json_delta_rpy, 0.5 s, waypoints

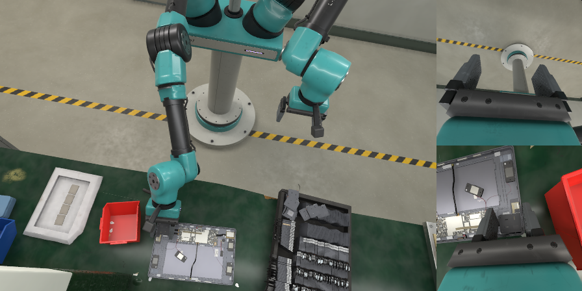R 965 -83 27, 66 4 -75, 7 -100 0, 46. L 621 249 252, 0 0 -100, 0 -100 0, 94. Camera 1073 35 874, -45 0 -89, -16 98 8

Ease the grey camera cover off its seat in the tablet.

{"right": {"position": {"x": -0.3, "y": -1.7, "z": 1.6}, "rotation": {"roll": 4.8, "pitch": 0.2, "yaw": 0.1}, "grip": 0.46}, "left": {"position": {"x": 0.0, "y": 0.1, "z": 0.0}}}
